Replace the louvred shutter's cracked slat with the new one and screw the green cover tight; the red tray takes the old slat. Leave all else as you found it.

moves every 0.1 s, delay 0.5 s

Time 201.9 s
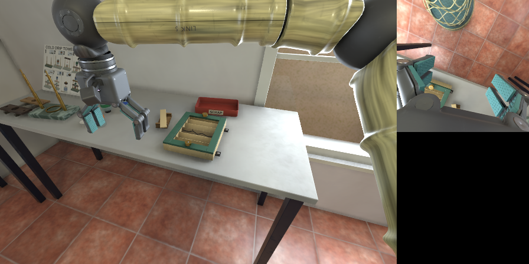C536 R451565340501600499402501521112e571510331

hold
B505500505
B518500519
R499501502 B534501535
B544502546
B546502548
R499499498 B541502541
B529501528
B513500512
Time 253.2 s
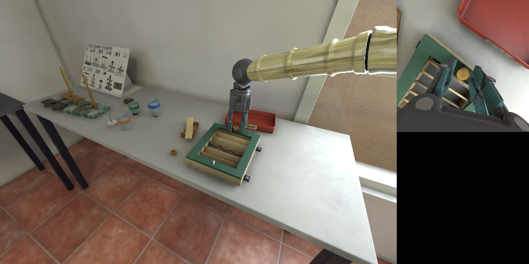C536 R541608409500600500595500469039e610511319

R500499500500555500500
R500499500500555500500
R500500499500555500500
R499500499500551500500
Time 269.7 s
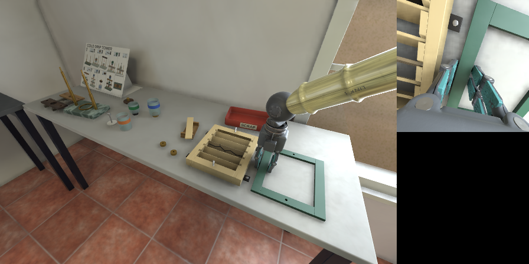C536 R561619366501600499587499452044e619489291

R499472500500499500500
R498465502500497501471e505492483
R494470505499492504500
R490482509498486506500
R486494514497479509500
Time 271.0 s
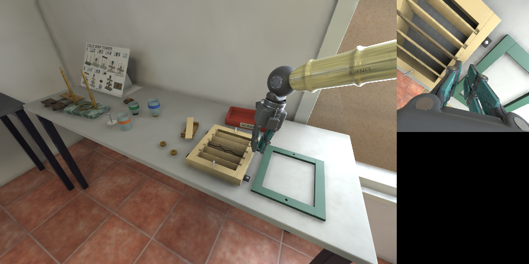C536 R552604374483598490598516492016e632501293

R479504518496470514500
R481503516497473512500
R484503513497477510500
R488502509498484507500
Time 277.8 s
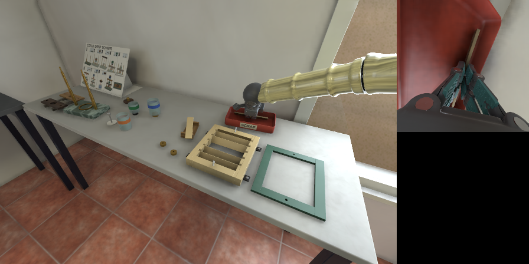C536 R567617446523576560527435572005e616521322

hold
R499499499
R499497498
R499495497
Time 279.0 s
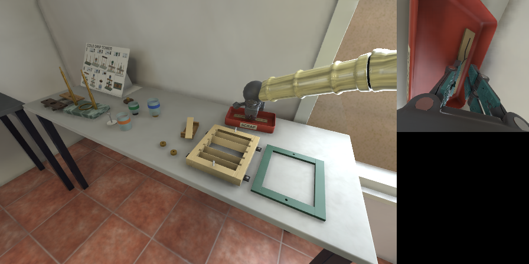C536 R566613443523576560527435572019e617519320

R478499496489510515500
R473502495487511519500
R472503495486512520500
R472502495486512520500
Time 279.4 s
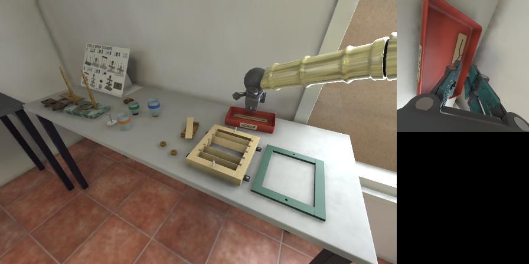C536 R562600439520580557533440573019e618513315

R471502495486512520500
R471501494486512521500
R471501495487512521500
R472502495487512520500
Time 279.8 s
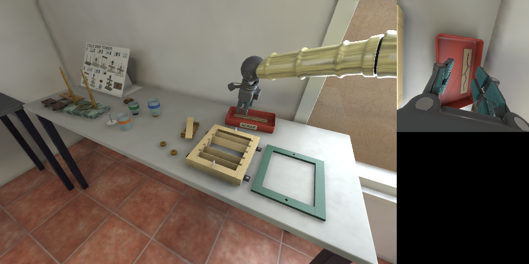C536 R553600437507591541554462575048e617516318

R471502495486512520500
R471501495486512521500
R471501495486512521500
R472501495486512521500
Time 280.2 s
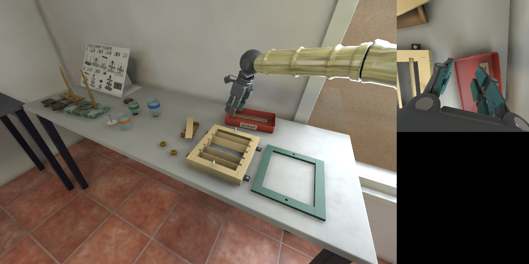C536 R540601435484596522574497567048e617525324

R471501495486512520500
R471501495487512520500
R471501495487512521500
R473500496487512521500e512545504
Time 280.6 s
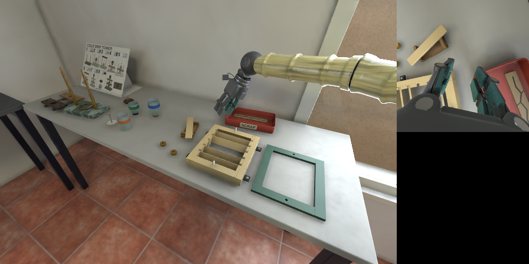C536 R528601433458591508581533549048e618535328

R476501496488511518500e513551502
R480502496490509515500e510545501
R485500498493507511500e506530500
R491499499496504507500e503521501
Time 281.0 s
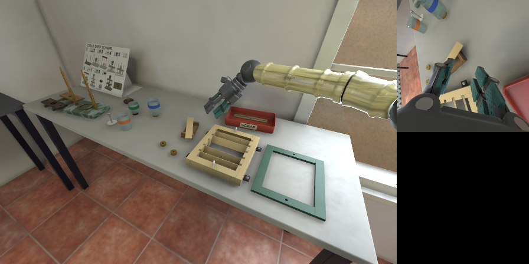C536 R513601430431573500571567522048e621550331

R496499499498502504500
hold
R499501499
hold
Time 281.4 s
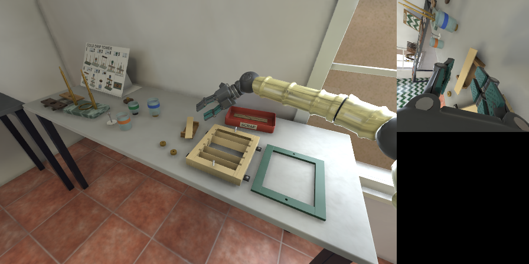C536 R504601429417556501556583501048e624567332

hold
hold
R498502498500500500489
R496504496
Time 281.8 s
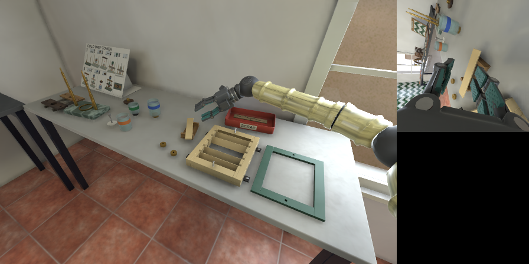C536 R503602429415553502553585498048e625571332

R493508493
R491512491500499500500
R489514489
R490514490
R492512492
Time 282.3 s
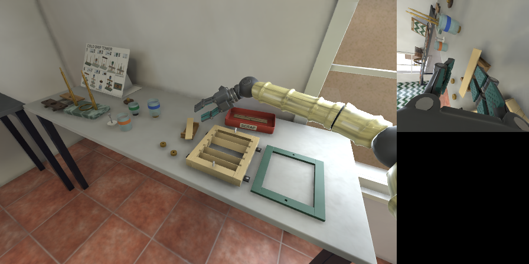C536 R503603428415553501553585499040e625571332

R493512494
R495511497
R496509499
R496505500
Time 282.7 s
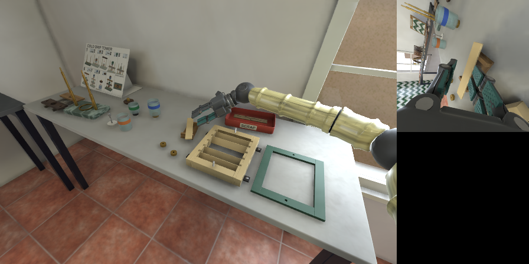C536 R499608424415553501553585499037e625573332

R494503500
R493501500
R492501500
R494500500
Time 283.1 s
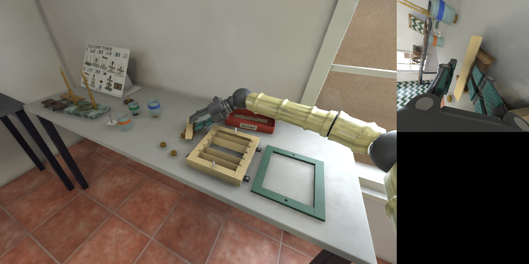C536 R496613422415553501553585499037e625576332

R496500500
R498500500
hold
hold
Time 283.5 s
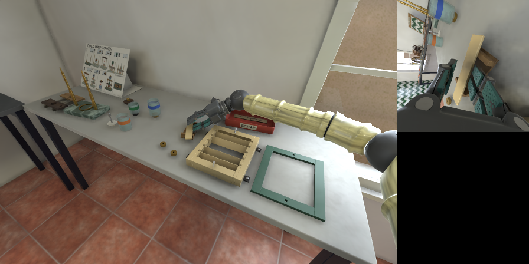C536 R493615422415553501553585499037e623577333

hold
R500499500500500500463
hold
hold
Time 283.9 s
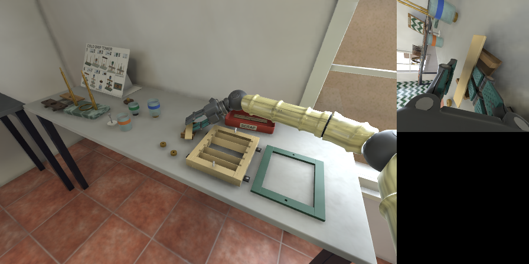C536 R492615422415553501553585499037e623576333

R499500500
hold
hold
hold
hold
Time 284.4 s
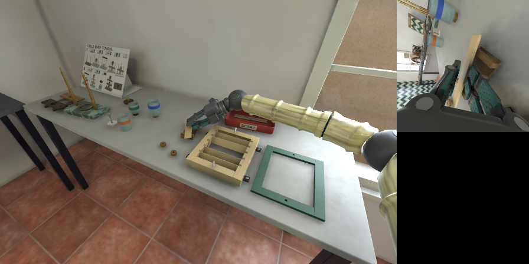C536 R492615422415553501553585499009e623576333

R500496500
R500491499
R502484498501498499500
R504481497501496499500
R510483493501492497500
R517488489502487496500
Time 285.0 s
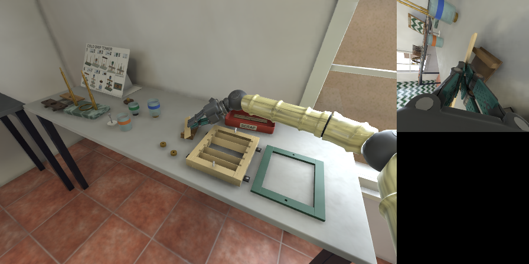C536 R492615422415553501553585499005e623577334

R525490484504481494500
R530492480504477492500
R533493478504474491500
R534495478505473491500
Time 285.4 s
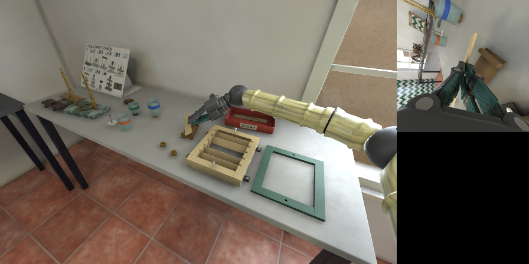C536 R493609422416554499554584501005e623573333

R534496478505473491500
R535497478504473491500
R534498478504473490500
R533499479505474490500
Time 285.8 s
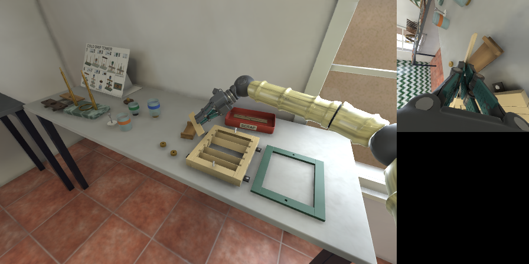C536 R503604415423561481558579520005e624570333

R529500481504478492500
R523502484503482494500
R514506487502487496500
R505509489501493497500
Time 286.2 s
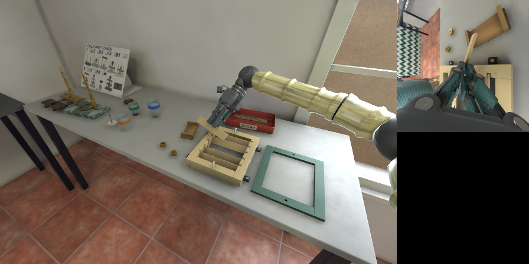C536 R518602406443571460554570548005e623565332

R500510492500497498500
R498508494
hold
hold
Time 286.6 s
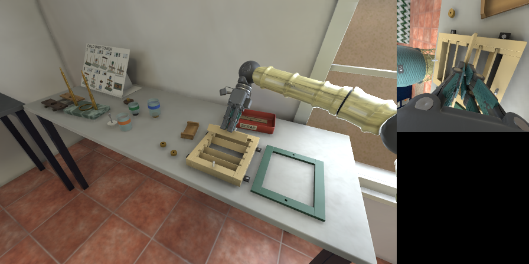C536 R531603397468580449541560569005e624560331

hold
hold
R499501499500500501500
R499501499501501502500
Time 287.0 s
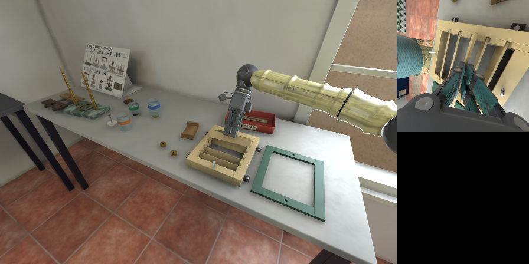C536 R531606394472581448539559571005e625561331

R498502498501502502500
R498502497502503503500
R498503497502502503500
R499502498501502502500
R499503498
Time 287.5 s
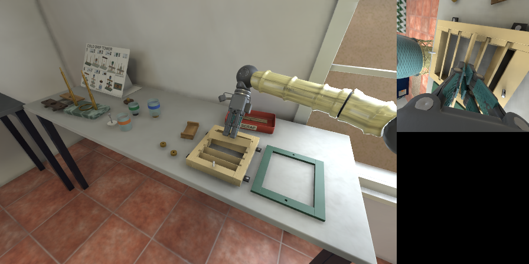C536 R531606394471581448539559571005e625561331

R498503498
R498504497
R498504497
R499504497
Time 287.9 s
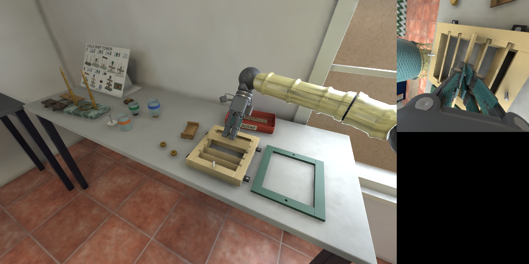C536 R530608393467581451539559571005e628562329

R499502498
R499502499
hold
hold
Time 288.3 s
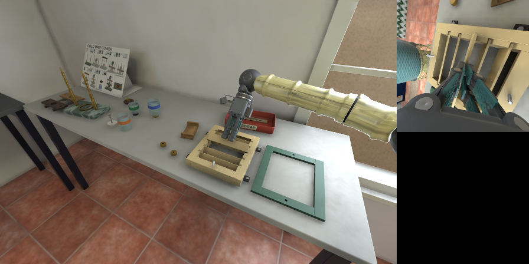C536 R530609392466581452539559571005e629563328

R499501499
R500501500
hold
R499502500
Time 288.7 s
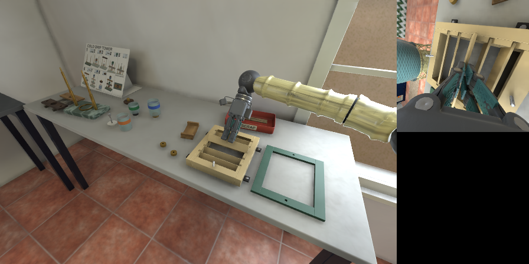C536 R530610391466581451540559570005e629563328

R499502499
R498502498
hold
hold
hold
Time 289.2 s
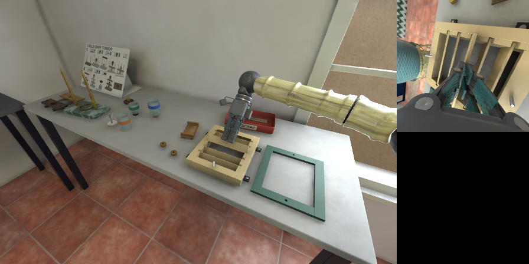C536 R530610391466581452539559571005e629564328

R499501499
R499503498
R498506496
R497508495
R497509494
R497508494
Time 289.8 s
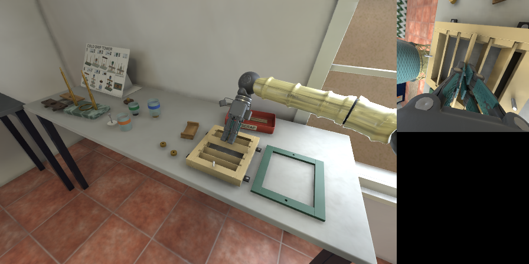C536 R529611391466581452539559571005e629564328

R497506495
R498503497
R499501499
hold
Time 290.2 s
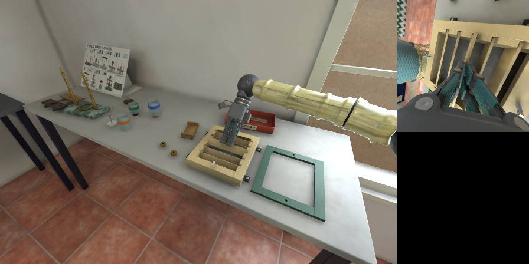C536 R528613389466581452539559571005e630565328

hold
R499501499500500500510
R499501499500500500509
hold
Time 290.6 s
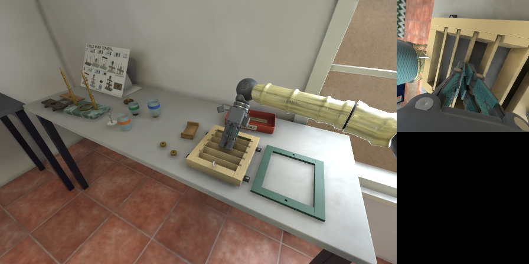C536 R528616388466581452539559571005e630566328

hold
R501497502
R502493504
R504488507
R506481510500501500500
